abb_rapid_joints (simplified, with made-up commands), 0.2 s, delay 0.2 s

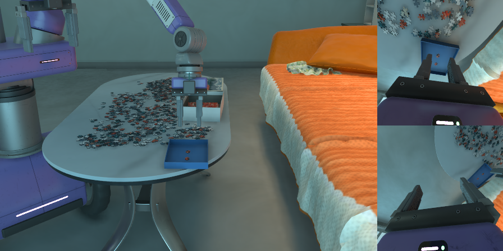R joints -29 43 -17 83 -9 61 21, 512 -51 316, 0 0 -100, 0 100 0, 94. L joints 21 69 10 58 -22 42 -49, 617 265 75, 18 -18 -97, 70 72 -1, 40. Torso joints 17. Camera 1378 -425 453, -69 63 -35, 67 74 -1
T_ROB_R: MoveAbsJ [-28.6,43.1,-16.6,82.5,-9.1,61.5,20.6], v10, fine, tool0;
T_ROB_R: g_MoveTo 94.0;
T_ROB_L: MoveAbsJ [21.4,69.5,9.6,58.2,-22.3,41.8,-49.4], v10, fine, tool0;
T_ROB_L: g_MoveTo 40.4;
Set_torso [17.2];

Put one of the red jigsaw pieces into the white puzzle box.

T_ROB_L: MoveAbsJ [17.7,79.6,10.6,43.2,-22.4,46.8,-51.4], v300, fine, tool0;
